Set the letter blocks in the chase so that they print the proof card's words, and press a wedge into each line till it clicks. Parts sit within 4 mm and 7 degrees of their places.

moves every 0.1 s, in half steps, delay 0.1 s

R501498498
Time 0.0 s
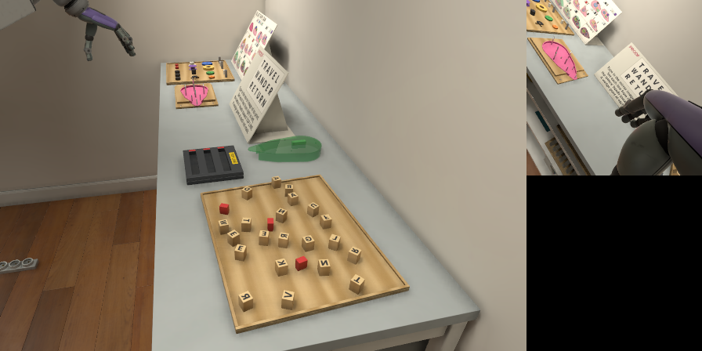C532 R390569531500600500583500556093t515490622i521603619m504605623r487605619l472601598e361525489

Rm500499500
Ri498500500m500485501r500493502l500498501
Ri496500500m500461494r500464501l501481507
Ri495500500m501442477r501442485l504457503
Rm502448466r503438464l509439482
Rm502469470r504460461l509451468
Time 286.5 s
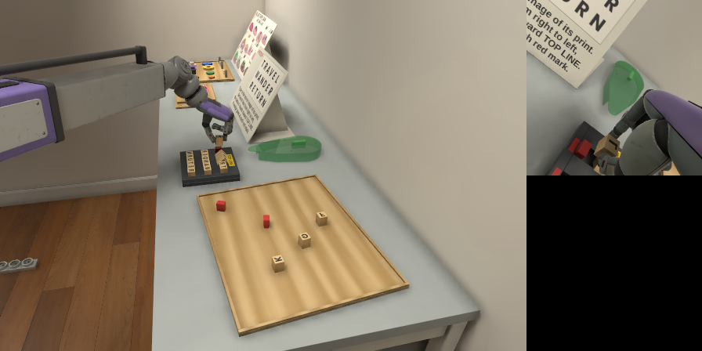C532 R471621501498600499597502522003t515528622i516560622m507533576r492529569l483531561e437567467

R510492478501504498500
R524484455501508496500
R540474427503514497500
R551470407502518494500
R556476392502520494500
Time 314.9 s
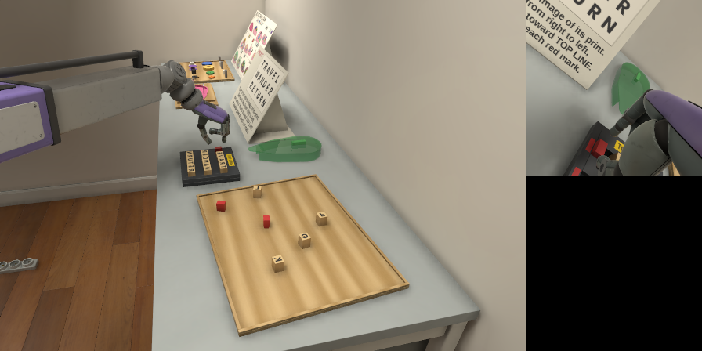C532 R468624505500600500597500523013t515525622i515570623m506536587r491532578l482532570e433570471

R504516499500500500500t500502500i500501500
R507532498t500505500i500498500
R505532498
R501520496t500504500
R499508497t500504500i500498500
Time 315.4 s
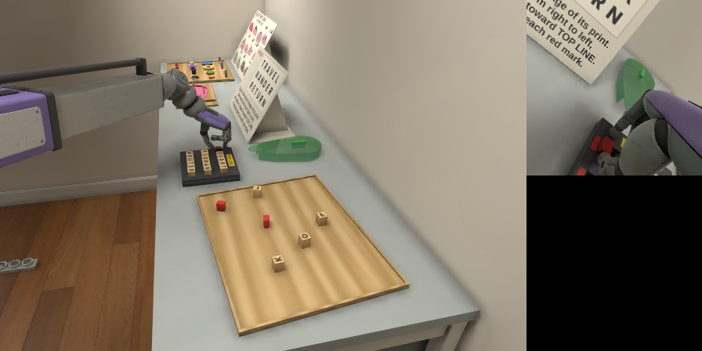C532 R469630505500600500597500523007t515530622i515568623m506536587r491532579l482532570e434576471

Ri500498500
Rt500503500i500498500
Rt500504500i500497500
Rt500499500i500497500
Ri501496499
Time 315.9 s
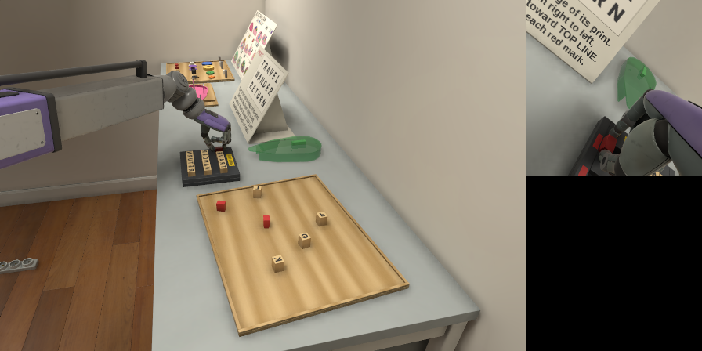C532 R469631505500600500597500523003t515532622i515565623m506536587r491532579l482532570e434576471

Rt500504499m500500499r500499499
Rt501510497i501494499m500498496r500499496l501499497
Ri500496499
R501496498i500494499m500498496r500499496l502499496
R501494498t501507498m500498496r500499496l502499496
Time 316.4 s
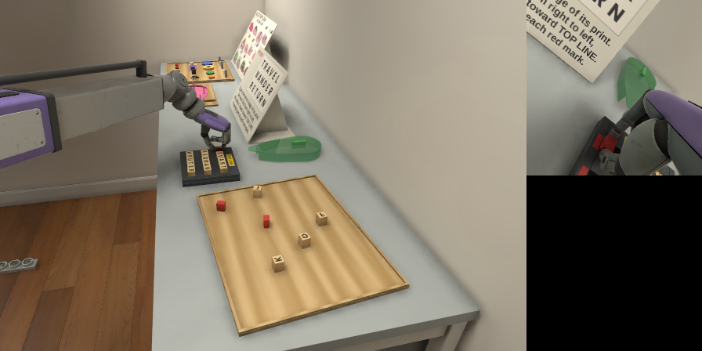C532 R469631505500600500597500523001t515534622i515565622m506534583r491531575l483531567e434576471

R501490498m501498496r500499496
R501488498m501499496r500499496l501499496
R501488498m500499496r500499496
R501486498m500499496r500499496
R499486497m500499496r500499496l500501498
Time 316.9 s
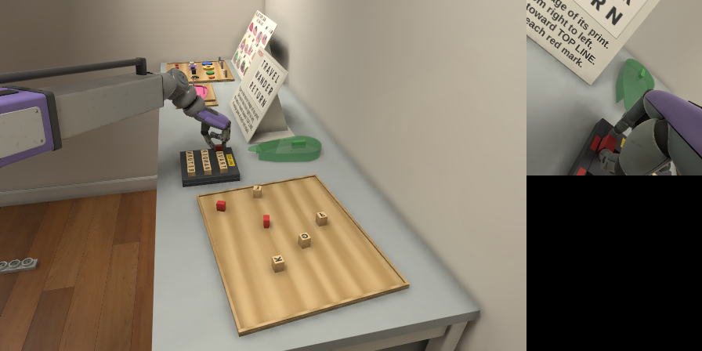C532 R469629505500600500597500523000t515533622i515564622m507533578r492529571l484530562e434575471

hold
Rm500500497r500500496
hold
R501498498
hold
R501490498
R499482497
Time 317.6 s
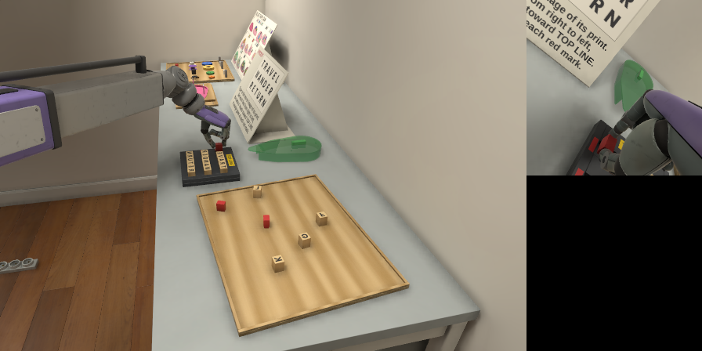C532 R469627505500600500597500523000t515534622i515564622m507532573r492529567l483531559e434573471

R499474497
R499468496
R504460493
R511454485500498500500
R533460460500494500500
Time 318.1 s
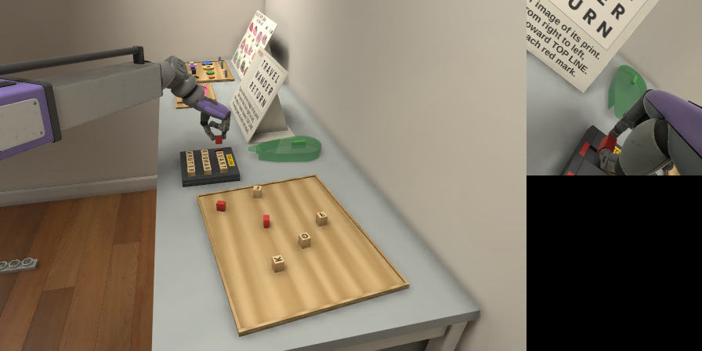C532 R470619504500600500597500523000t515534622i515564622m507532573r492529567l483531559e435566470

R557470433500488500500
R574482413500486500500
R581490405500486500500
R584498404499486497500
R582502403499486497500
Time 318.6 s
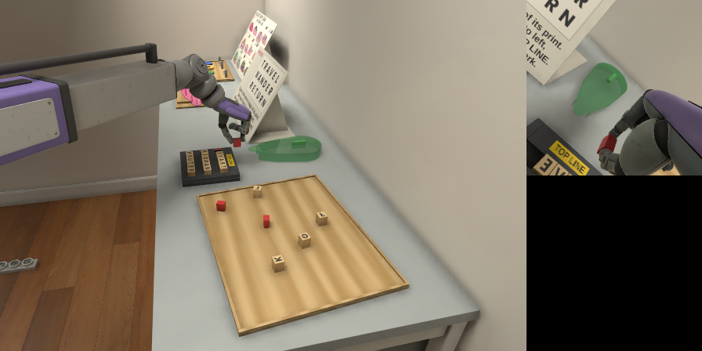C532 R488615483500600500594500534000t515534622i515564622m507532573r492529567l483531559e452562448

R582512403500486500500
R581524405500486500500
R576538414501486498500
R567546421501488498500
R547546442500490500500
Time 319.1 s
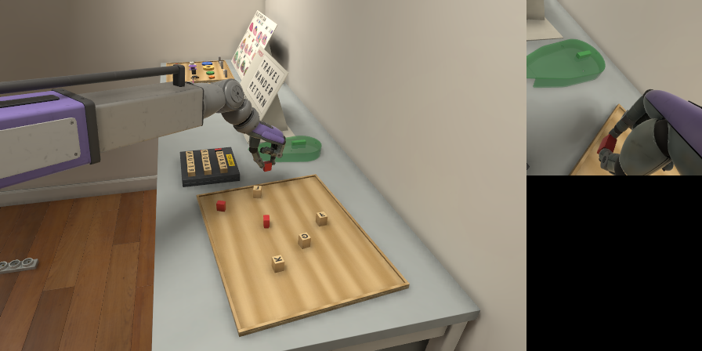C532 R509623461501600500589499546000t515534622i515564622m507532573r492529567l483531559e470569425

R527542465500494500500
R511532485
R503520492
R499512496
R499508497
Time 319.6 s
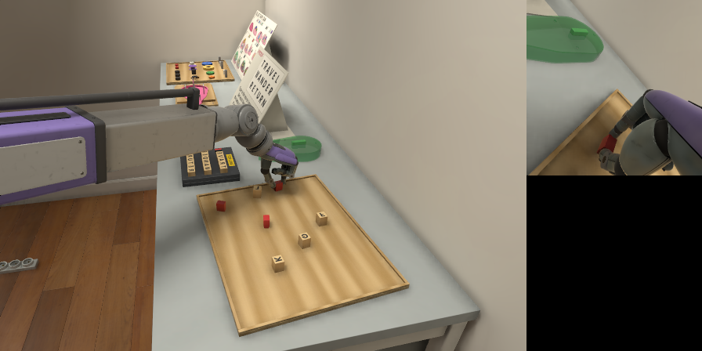C532 R512631456501600500588499548000t515534622i515564622m507532573r492529567l483531559e473575421

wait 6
R499496497
hold
hold
Rt500505498i501494499r500500498l501500500
Rt500502500i500498500r500500499l501500500
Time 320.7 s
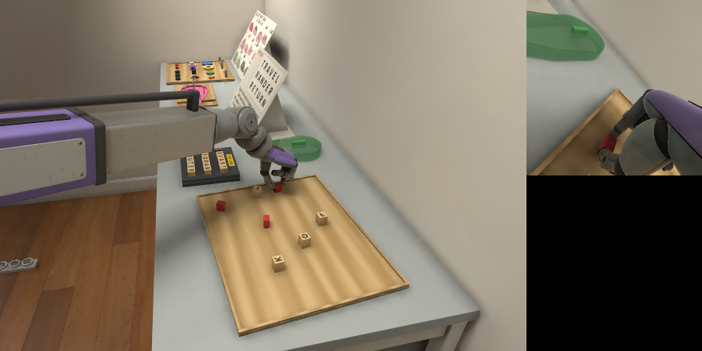C532 R512632456501600500588499548000t515534622i515564622m507532573r492529567l483531559e473576421

Rt500499500i500501500r500500501l500500501
Rr500500501l500500501
Rt500499500i500501500r499500500
Rt500499500i500501500r500500499
Rt500498500i500502500
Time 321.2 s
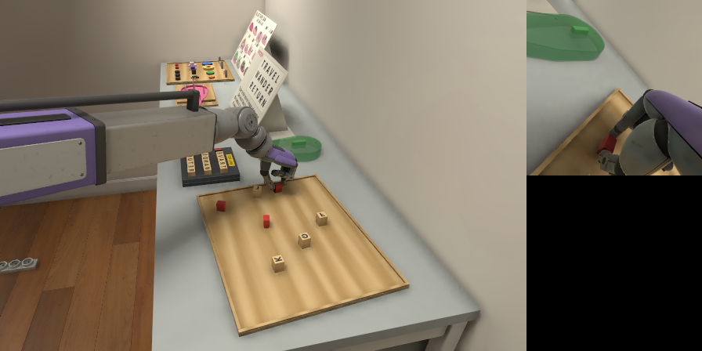C532 R512632456501600500588499548002t515532622i515566623m507532573r492529568l483531559e473576421

Rt500497500i500503500
Rt500494500i500504500m500501503r500501503l500500502
Rm500500506r500500504
Rt500496500m499503509r500500505l500501508
Rr499502507l500501508
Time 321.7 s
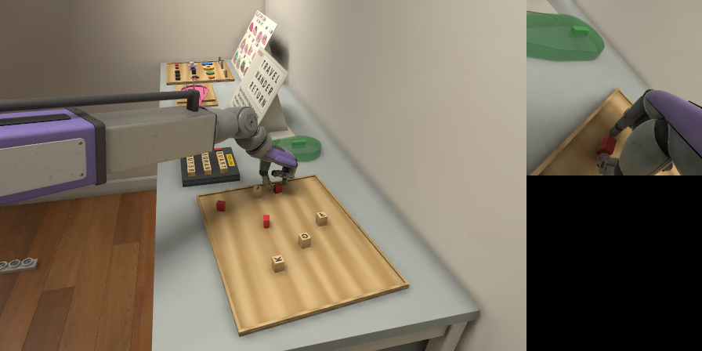C532 R512632456501600500588499548010t515526622i515570623m507532577r492529571l483531561e473576421

Rm500502506r499501503l500501504
R501488498m500501504r499501503l500501502
R501478498m500501503r500501502l500501502
R499468497m500501503
R499462497500498500500m500501502l500501502
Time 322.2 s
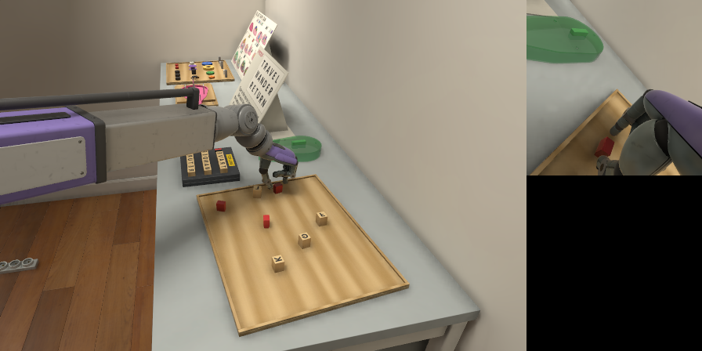C532 R512629456501600500588499548013t515525622i515571623m506535585r491531577l482532568e473573421

R495470496500490500500l500500502
R492486493500480500500
R484496490500468500500
R477498488502456501500
R474498485502446501500
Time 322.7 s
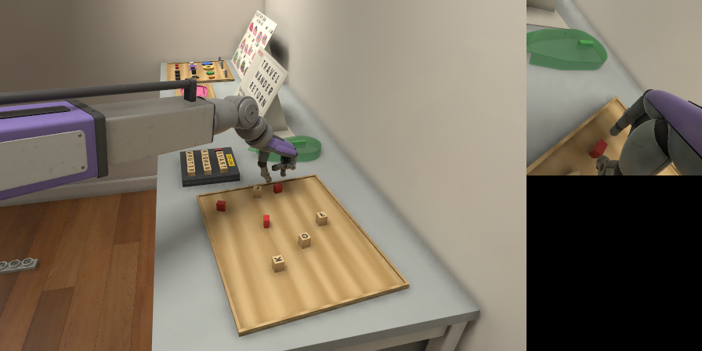C532 R511625456501600499580499560013t515525622i515571623m506536587r491532579l482532570e473570418

R474498485501442503500
R471498486501442503500
R471498486501442503500
R474498485501444503500
R475498485499448502500
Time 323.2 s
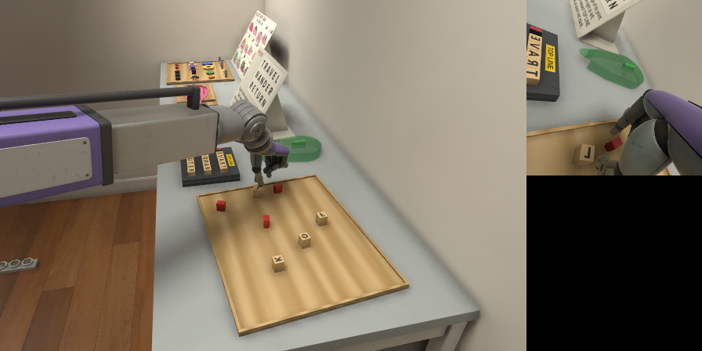C532 R503625452501600500537500593013t515525622i515571623m506536587r491532579l482532570e478570407

R480498489499458502500
R484498492501470503500
R491498495501482503500
hold
hold
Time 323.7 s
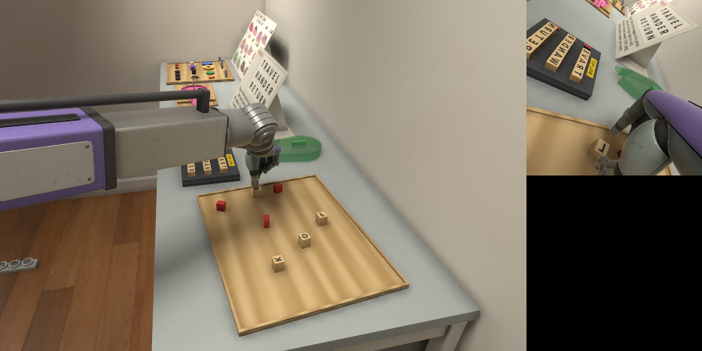C532 R499625450500600500509500600013t515525622i515571623m506536587r491532579l482532570e482570406

R502516501500498500500t500501500i500501500
R504534506t500505500i500498500
R502534505500498500500
R500520500t500505500i500497500
R499508497t500504500i500497500
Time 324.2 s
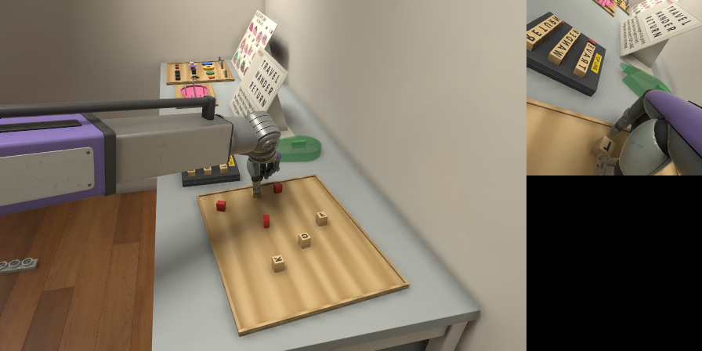C532 R499631452500600500508500600008t515529622i515569623m506536587r491532579l482532570e483576407

Rt500504500i500497500
Rt500504500i500496500
Rt500504500i500496499
Rt500500499i500499500
Rt500504498i500495499m500500499r500499498
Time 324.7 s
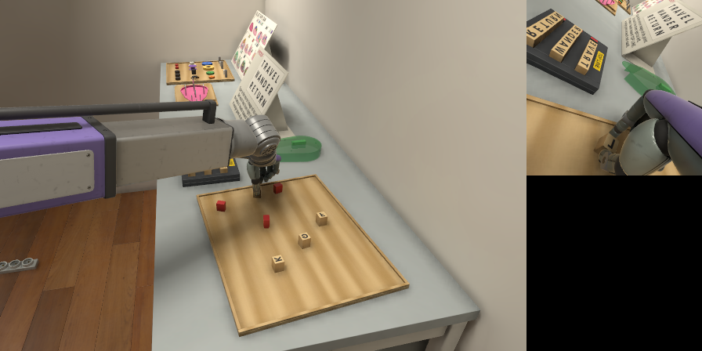C532 R499632452500600500508500600003t515533622i515566623m506536587r491532579l482532570e483576407

Rt501507497i501492499m500498496r500499496l501499497
Rl501499496
Rm500498496r500499496l502499496
R501486498m500498496r500499496l501499496
R501464498i501494499m500498496r500499496l501499496
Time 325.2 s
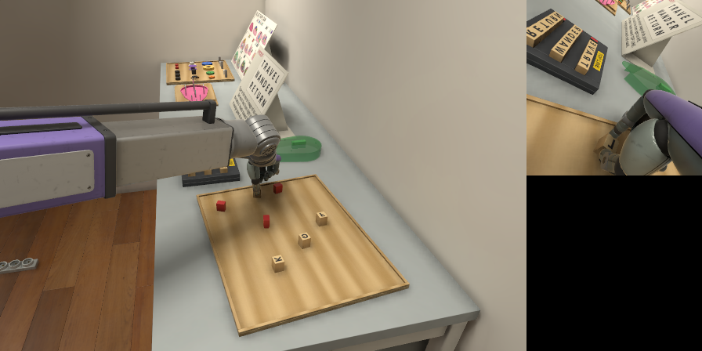C532 R499632452500600500508500600001t515533621i515564622m506534583r492530575l483531566e483576407

R493442508503510499500m500499496r500499496
R480432527504526499500m500499496r500499496l501500497
R466440550507540498500m500499496r500499496
R456458567507552498500
R450474578510558497500m500500497r500500496l500501499
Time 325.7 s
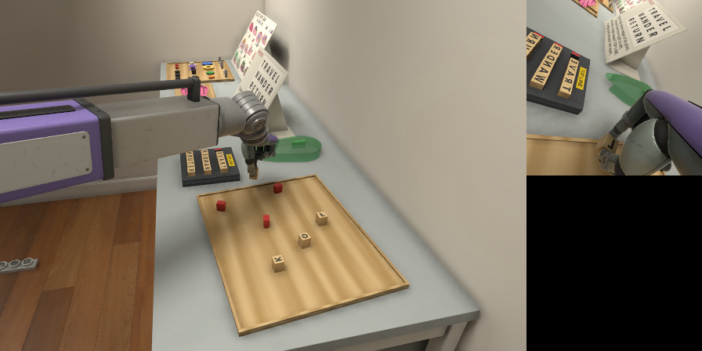C532 R495618459501600503528497596000t515533621i516564622m507532576r492529570l484530561e471565413

R446482583510560495500
R444490582509558492500
R444496582509558492500m500501498r500500497
R444502584509560492500
R446506583507560492500
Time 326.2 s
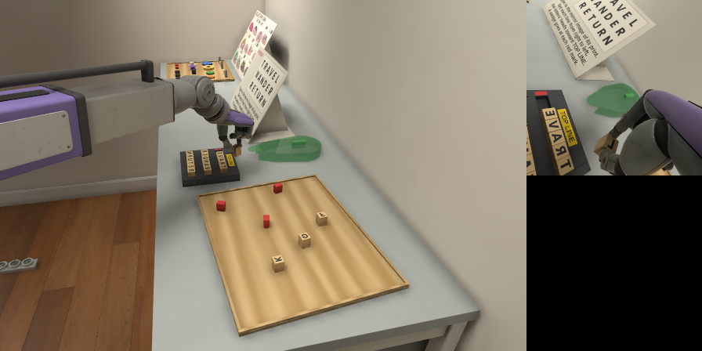C532 R481615481508599509573489568000t515533621i516564622m507533573r492529567l483531559e445565436

R449512582506558489500
R451516574504554489500
R460522560503544491500
R473526542502534494500
R484524522501522496500
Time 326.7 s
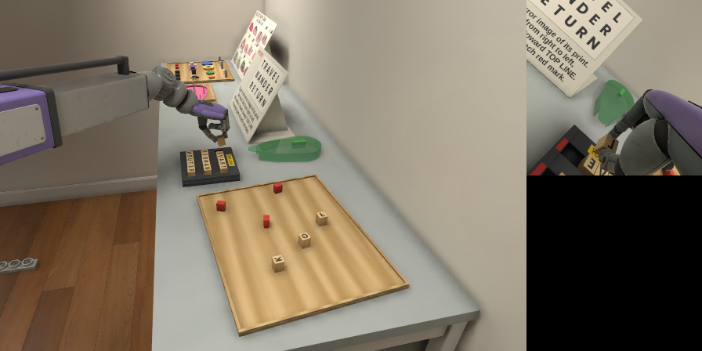C532 R470620499519598507594480528000t515533621i516564622m507533573r492529567l483531559e427573462

hold
hold
hold
R501500498
R500506500
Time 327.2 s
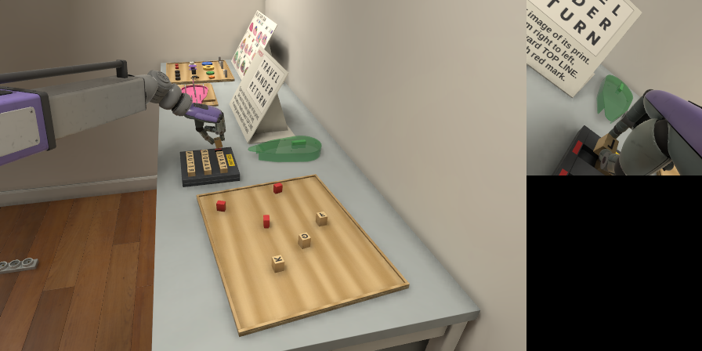C532 R468622501521598506595479522000t515533621i516564622m507533573r492529567l483531559e425575465

R501510498
R499510497498500499500
R499510497
R499510497
R501510498
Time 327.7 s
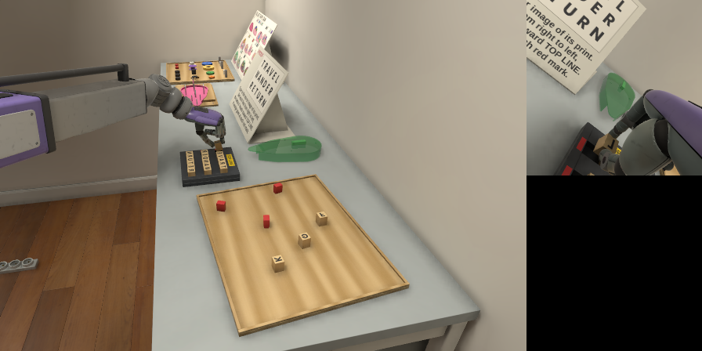C532 R468625501521598505595479522000t515533621i516564622m507533573r492529567l483531559e425577465

R501508498
R499508497
R497506497
R497502497
R495498496
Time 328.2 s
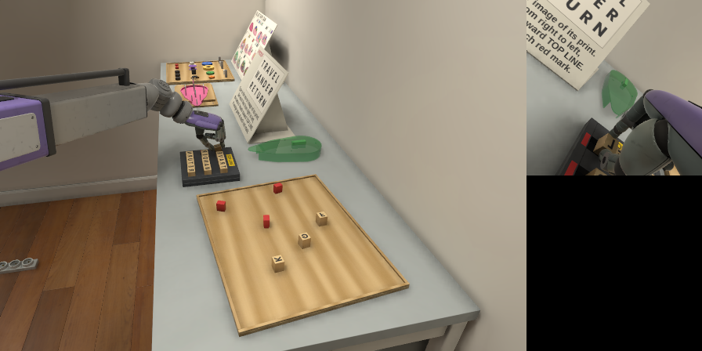C532 R468628501521598505595479522000t515533621i516564622m507533573r492529567l483531559e425580465

R499500497498500506500
R504502499496500518500
R508504501495500526500
R510506501495500526500
R507506498496500518500
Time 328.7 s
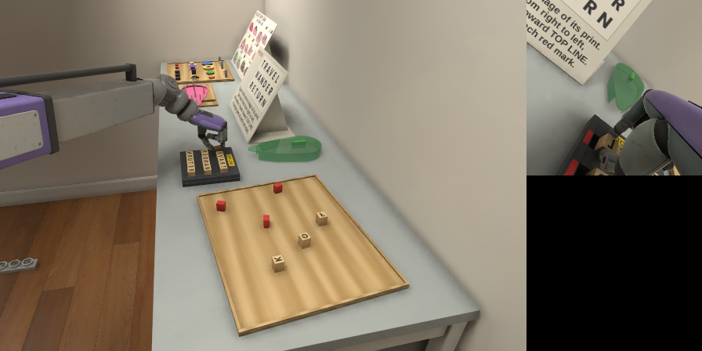C532 R469629501507600502597493522000t515533621i516564622m507533573r492529567l483531559e431576467

R504502493
R503498491
R501498490
R501498492
R500500494
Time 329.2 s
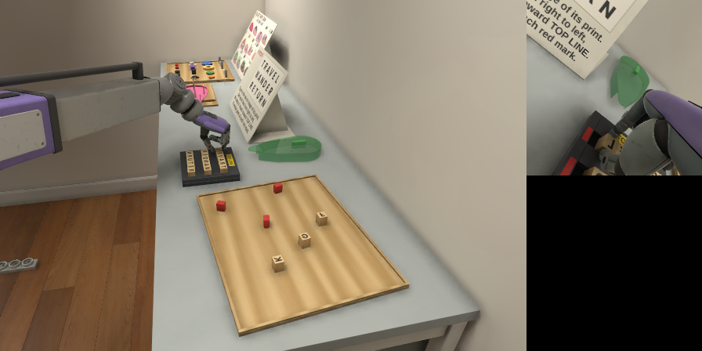C532 R469630500503600501597497522000t515533621i516564622m507533573r492529567l483531559e433576466

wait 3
Rt500503499i500497499r500500499l501500500
Rt500499500i500501500r500500501l500500501
Rr499500500l500500501
Rt500499500r500500499l500500501
Rt500499500i500501500r500500499l501500500
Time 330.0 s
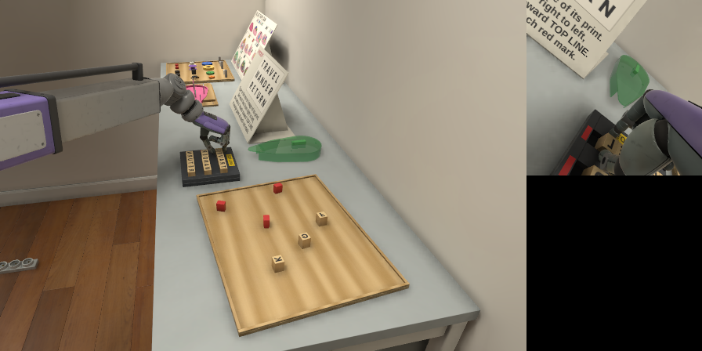C532 R469630500503600501597497522002t516532622i516565623m507533573r492529567l483531559e433576466

Rt500498500i500502500l501500500
Rt500495500i499506500m500500502r500500501l500500501
Rt500494500i500504500m500502504r500500503l500500506
Rm500502509l500500505
Ri500501500m500502506r500500503
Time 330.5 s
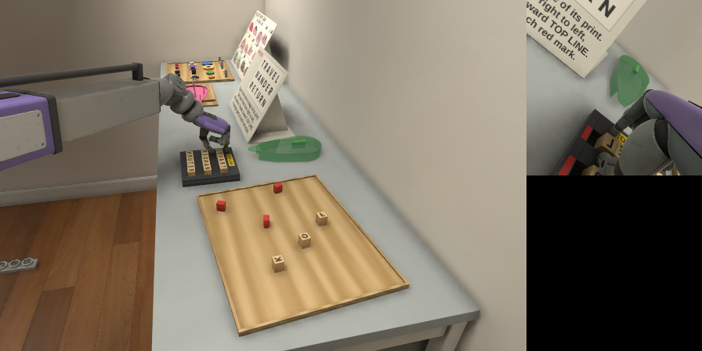C532 R469631500503600501597497522010t515527622i516570623m507534575r492529569l483531562e433576466

R501490498m500501504r499501503l500500505
R501480498t499498501m500501503r499501503
R501470498r499501503l500500504
R499462497t500499500m500501503r500501503l500501502
R503454492499498502500m500501502r500501503l500501502
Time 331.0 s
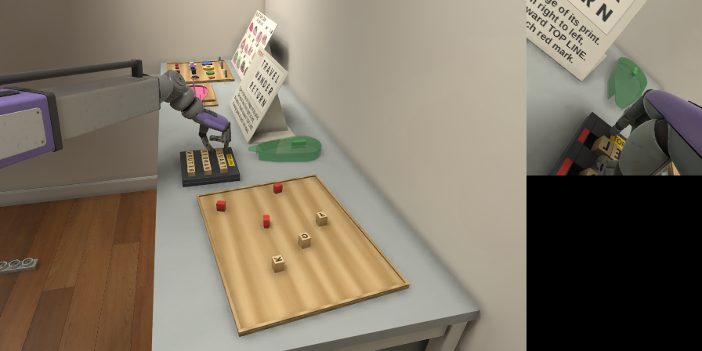C532 R470626500503600501597497522014t515524622i516571623m507536583r491530575l482530567e433572466

R511448487m500501502l500501502
R534452463500494500500l500501502
R561464434500488500500m500500502l500501502
R582478410501484503500
R592486398501484503500
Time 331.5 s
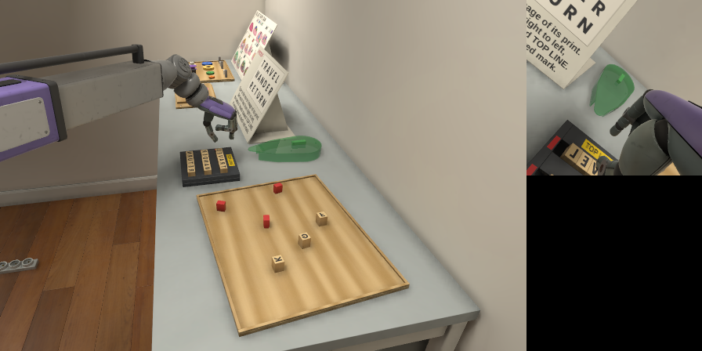C532 R479616491502600500596498528014t515524622i515571623m507537585r491531578l482532570e444563453

R595500395499484502500m499500501
R596514398497484501500
R590530404500484500500
R581538411500484500500
R566538425500488500500
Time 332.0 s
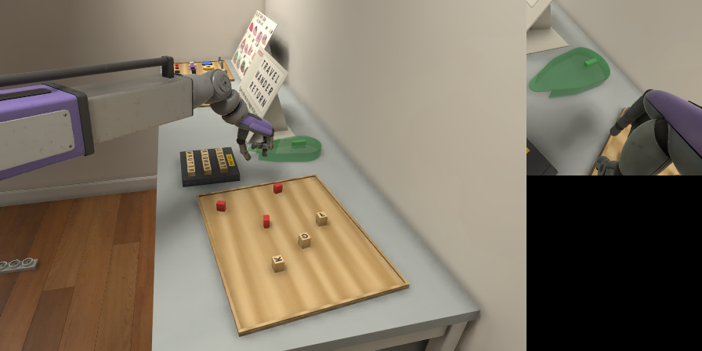C532 R503620465500600500591500543014t515524622i515571623m506537587r491531578l482532570e466567428

R548528445500492500500
R529516465500496500500
R511506485
hold
hold
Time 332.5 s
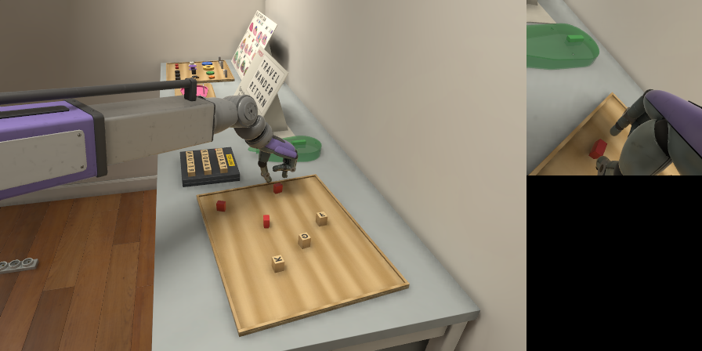C532 R512626456500600500588500547014t515524622i515571623m506537587r491531578l482532570e473571420

R498500499i500502500
R502516501500498500500t500503500i499500500
R504530501t500505500
R504530501i500499500
R501520498t500504500i500498500
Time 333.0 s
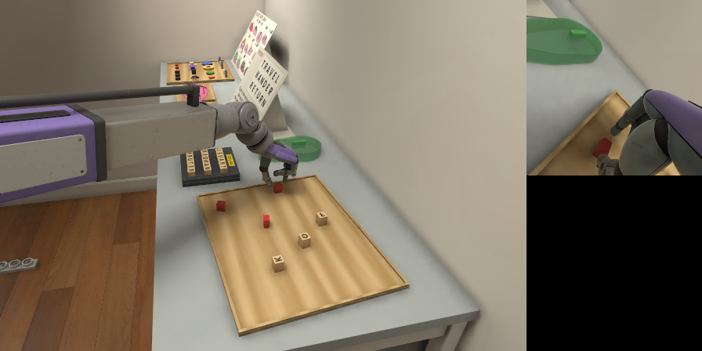C532 R513631456500600500588500548010t515528622i515571623m506537587r491531578l482532570e474575421

Rt500504500
R499500497i500498500
R501498498t500503500i500498500
Rt500503500i500498500
Rt500503500i500498500
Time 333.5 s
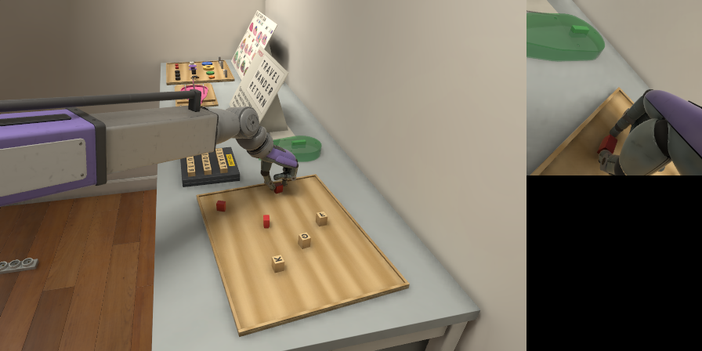C532 R513632456500600500588500548004t515533622i515568623m506537587r491531578l482532570e474577421

Rt500503500i500498500
Rt499503500i500497500
Rt500501500i500499500
Rt501505498i501495499m501499497r500500497l501500499
R499484497t501506497i501494499m501498496r500499496l502499496
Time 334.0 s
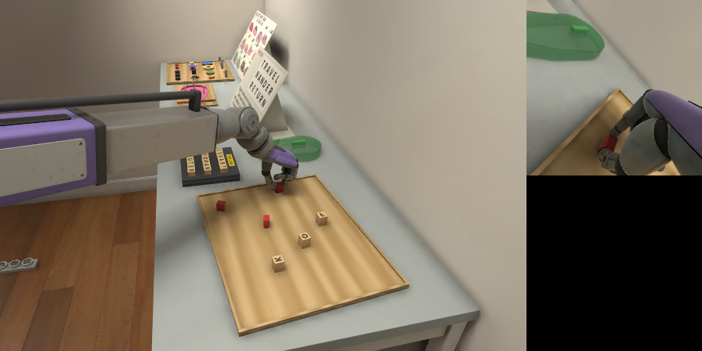C532 R513632456500600500588500548002t515535622i515567623m506536586r491531578l482532570e474577421

R499460497t501508498i501492499m501498496r500499496
R486440510501502498500m500498496r500499496l502499496
R465432535502506494500m500498496r500499496l501499496
R441438562503510492500m500499496r500499496l501499496
R422454581503512491500t501508497m500499496r500499496l501500497
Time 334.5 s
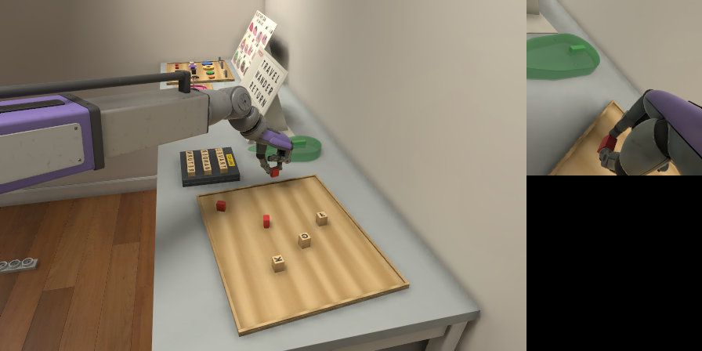C532 R506619463503600501589497545000t515535622i515566623m507533580r492530572l483530563e466566427

R409470594504514489500m500499496r500499496l501500498
R406484597504514489500m500499496r500499496
R405496599504514489500m500499496r500500496l500501499
R408504595504514489500
R411512592504514489500
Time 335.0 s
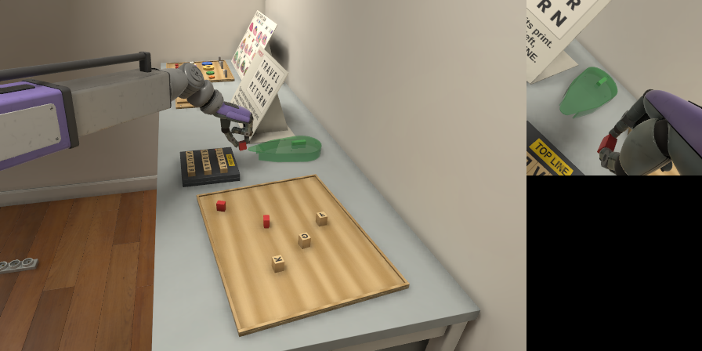C532 R485615486512599503593487534000t515535622i515566623m507532574r492529568l483530560e446565446

R415518587503514491500m500500499r500500497l501500500
R431526572503510492500
R454530548502506494500
R475524523501504496500
R489512507
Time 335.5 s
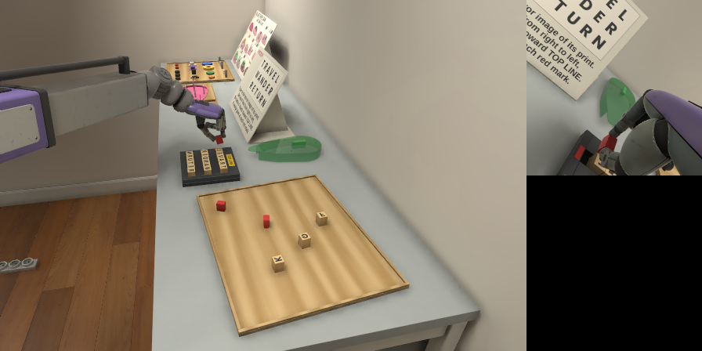C532 R468622505520598503595479524000t515535622i515566623m507532573r492529567l483531559e425574468

hold
hold
hold
R501500498
R501504498
R501508496
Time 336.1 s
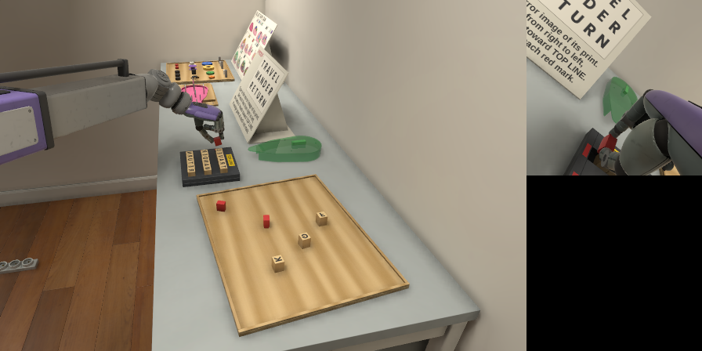C532 R467623505520598503595479524000t515535622i515566623m507532573r492529567l483531559e425575469

R501508496
R501510496
R499510497
R499510497
R499508497
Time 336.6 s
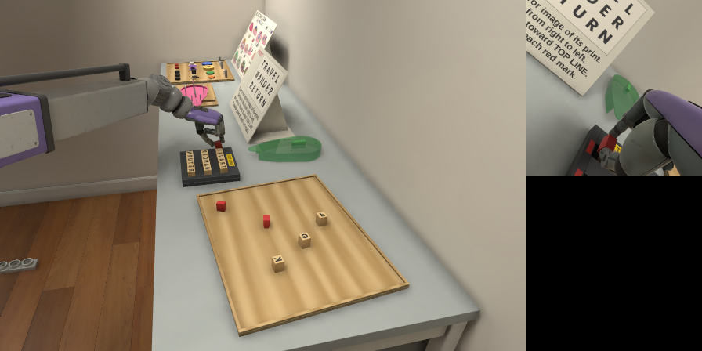C532 R467626505520598503595479524000t515535622i515566623m507532573r492529567l483531559e425578469

R499508497
R499506497
R497502497
R495498496
R499500497497500509500
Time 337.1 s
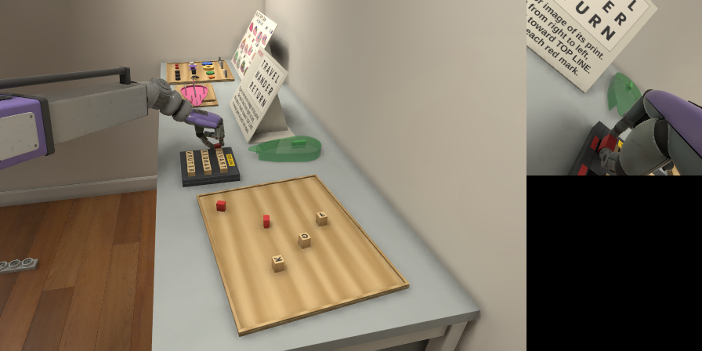C532 R467628504520598503595479524000t515535622i515566623m507532573r492529567l483531559e424580468

R506502500495500520500
R510504501493500525500
R508506501494500523500
R507504498497500516500
R503500497
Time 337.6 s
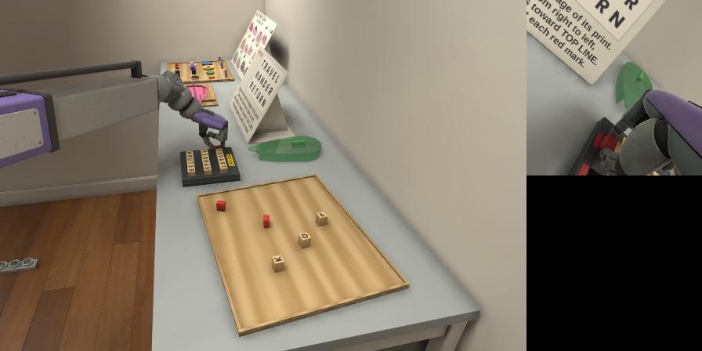C532 R468630505503600499597497524000t516535622i515566623m507532573r492529567l483531559e432576471

R501498498
hold
hold
hold
Rt500504499i500497500r500500499
Rt500501500i500499500r500500499l500500501
